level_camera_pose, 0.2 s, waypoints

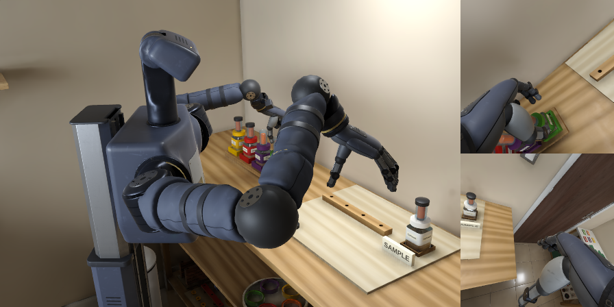R 244 469 932, 0 100 0, 100 0 -9, 96, tips 15 -12 123, 21 106 124, 4 106 125, -13 107 122, -28 104 102. L 146 655 1684, 1 100 2, -91 2 -41, 52, tips 15 -13 124, 24 -80 125, 6 -80 125, -10 -40 66, -21 -39 60. Base. Camera 857, -2 39 92, 100 5 0
R561617483500600500600500491096t500500500i500500500m500500500r500500500l500500500 L536664671501600502409502459052t500500500i500500500m500500500r500500500l500500500 B500500500

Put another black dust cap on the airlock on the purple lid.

L538670656501600501402502482052m499500500l501500499
